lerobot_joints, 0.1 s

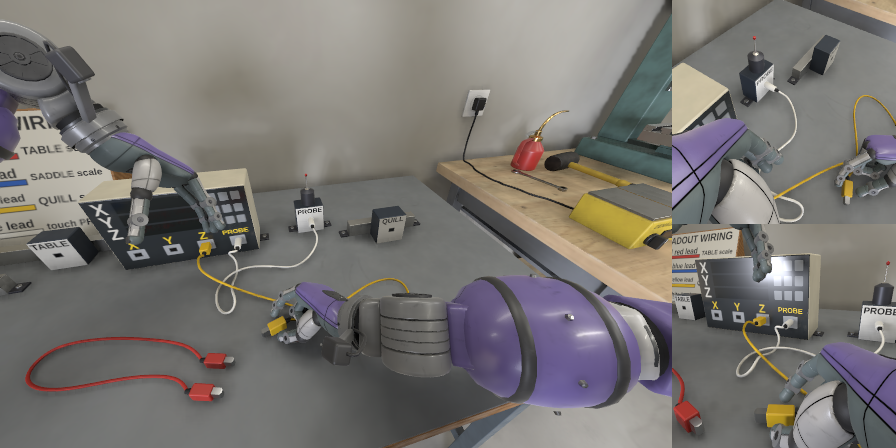R joints 110 30 -96 125 -149 40 -84, 400 138 14, -20 57 -79, 85 51 15, 3, tips 16 45 122, 21 87 125, 6 40 64, -10 38 58. L joints 131 76 -76 101 116 -90 28, 439 286 174, -49 -36 -79, -87 25 42, 96, tips 15 12 123, 21 -106 124, 4 -106 125, -13 -107 122. Torso joints 301. Base. Camera 205 16 379, 80 15 -58, 19 -98 0
{"right_j1.pos": 109.8, "right_j2.pos": 30.3, "right_j3.pos": -96.4, "right_j4.pos": 125.0, "right_j5.pos": -149.2, "right_j6.pos": 40.5, "right_j7.pos": -84.5, "right_grip.pos": 4, "right_thumb_x.pos": 16.2, "right_thumb_y.pos": 45.0, "right_thumb_z.pos": 122.1, "right_index_x.pos": 20.7, "right_index_y.pos": 86.6, "right_index_z.pos": 125.2, "right_middle_x.pos": 5.5, "right_middle_y.pos": 40.1, "right_middle_z.pos": 63.8, "right_ring_x.pos": -9.8, "right_ring_y.pos": 37.9, "right_ring_z.pos": 58.2, "left_j1.pos": 131.3, "left_j2.pos": 76.0, "left_j3.pos": -76.3, "left_j4.pos": 100.6, "left_j5.pos": 115.6, "left_j6.pos": -90.3, "left_j7.pos": 28.3, "left_grip.pos": 100, "left_thumb_x.pos": 15.0, "left_thumb_y.pos": 12.0, "left_thumb_z.pos": 123.1, "left_index_x.pos": 21.1, "left_index_y.pos": -105.7, "left_index_z.pos": 124.2, "left_middle_x.pos": 4.0, "left_middle_y.pos": -106.2, "left_middle_z.pos": 125.3, "left_ring_x.pos": -12.5, "left_ring_y.pos": -106.9, "left_ring_z.pos": 121.5, "t1.pos": 301.2, "forward.pos": 0.0, "left.pos": 0.0, "turn_left.pos": 0.0}

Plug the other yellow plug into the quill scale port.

{"right_j1.pos": 109.1, "right_j2.pos": 30.1, "right_j3.pos": -96.5, "right_j4.pos": 124.6, "right_j5.pos": -149.9, "right_j6.pos": 40.3, "right_j7.pos": -84.6, "right_grip.pos": 4, "right_thumb_x.pos": 14.4, "right_thumb_y.pos": 43.9, "right_thumb_z.pos": 123.1, "right_index_x.pos": 20.7, "right_index_y.pos": 86.7, "right_index_z.pos": 124.8, "right_middle_x.pos": 5.5, "right_middle_y.pos": 40.2, "right_middle_z.pos": 64.4, "right_ring_x.pos": -9.8, "right_ring_y.pos": 37.9, "right_ring_z.pos": 58.1, "left_j1.pos": 131.3, "left_j2.pos": 76.0, "left_j3.pos": -76.3, "left_j4.pos": 100.5, "left_j5.pos": 115.6, "left_j6.pos": -90.3, "left_j7.pos": 28.3, "left_grip.pos": 100, "left_thumb_x.pos": 15.0, "left_thumb_y.pos": 12.0, "left_thumb_z.pos": 123.1, "left_index_x.pos": 21.1, "left_index_y.pos": -105.7, "left_index_z.pos": 124.2, "left_middle_x.pos": 4.0, "left_middle_y.pos": -106.2, "left_middle_z.pos": 125.3, "left_ring_x.pos": -12.5, "left_ring_y.pos": -106.9, "left_ring_z.pos": 121.5, "t1.pos": 301.1, "forward.pos": 0.0, "left.pos": 0.1, "turn_left.pos": 0.0}
